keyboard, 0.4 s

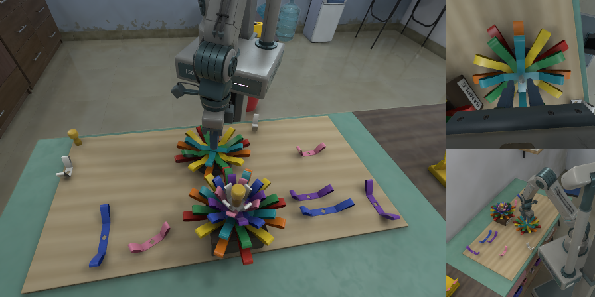R -5 452 443, 0 100 0, 10 0 100, 23. Base. Camera 545, 3 74 68, 100 -4 0

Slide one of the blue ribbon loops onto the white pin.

> d70 r15 s40 q4
